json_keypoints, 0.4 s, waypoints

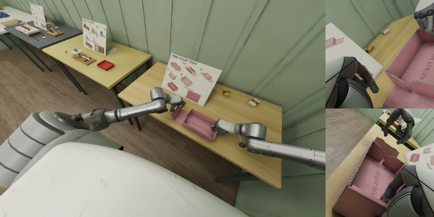R 548 -141 833, 4 13 -99, 26 96 14, 3, tips 17 34 122, 20 57 122, 7 49 64, -11 46 61. L 572 142 888, 11 -15 -98, -76 62 -18, 31, tips 14 -17 124, 16 -83 124, 7 -47 81, -11 -43 72. Base. Camera 117 33 1523, 52 27 -81, 46 -89 0
{"right": {"points": [542.9, -156.5, 951.5, 545.1, -151.6, 831.1, 551.0, -129.5, 834.3], "thumb": [17.0, 34.1, 122.0], "index": [19.7, 57.5, 121.7], "middle": [6.8, 49.2, 64.1], "ring": [-10.8, 46.2, 60.6]}, "left": {"points": [558.3, 159.8, 1006.0, 552.1, 158.0, 883.4, 591.1, 126.0, 892.7], "thumb": [14.1, -17.3, 123.7], "index": [16.4, -82.6, 124.5], "middle": [6.8, -46.8, 80.5], "ring": [-10.7, -43.3, 71.5]}, "base": [0.0, 0.0, 0.000]}

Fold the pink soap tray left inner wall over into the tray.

{"right": {"points": [539.4, -157.1, 935.6, 541.1, -150.3, 815.4, 546.3, -131.2, 818.2], "thumb": [18.1, 42.2, 120.5], "index": [19.7, 56.7, 120.9], "middle": [6.8, 49.1, 68.3], "ring": [-10.8, 46.3, 60.5]}, "left": {"points": [565.8, 224.4, 1005.2, 551.3, 209.8, 884.0, 599.8, 190.5, 892.1], "thumb": [14.1, -16.1, 123.8], "index": [16.3, -84.4, 125.3], "middle": [6.0, -46.9, 80.2], "ring": [-10.7, -43.7, 71.1]}, "base": [-0.2, 0.0, 0.000]}
